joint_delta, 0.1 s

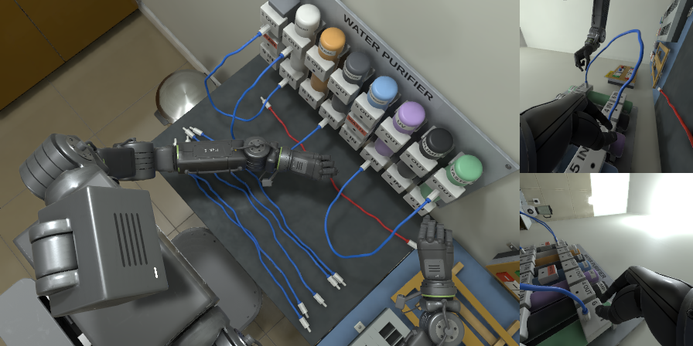R joints 3 53 -1 97 -35 42 66, 536 -298 336, 76 46 -45, 7 63 77, 0, tips 13 30 104, 13 48 105, 6 36 62, -9 34 55, -18 33 50. L joints 15 11 -41 79 -54 17 39, 532 -67 130, 74 -43 -52, -3 76 -65, 0, tips 13 -31 105, 13 -48 105, 6 -37 62, -8 -34 55, -18 -33 50. Torso joints 876. Base. Camera 183 -177 1286, 17 19 -97, 74 -67 0

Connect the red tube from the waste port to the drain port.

R371454613586512440472501t500504499i500496499m500500500r500500499l500499500 L412554512586481455467500t500496499i501504499m500501500r499500500l500500500
